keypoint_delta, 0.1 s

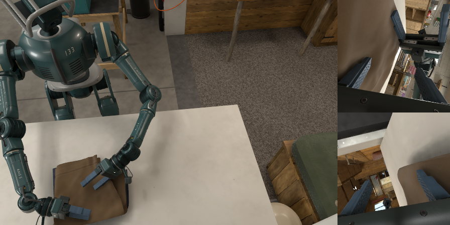R -306 990 232, 94 31 -12, -31 95 5, 84. L -312 993 347, -77 33 -55, -26 -95 -19, 83. Base. Camera 1086, 0 82 58, 100 0 0

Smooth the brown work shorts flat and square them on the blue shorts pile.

R499494500502496500498505500 L501498500498497498501505501 B500500500
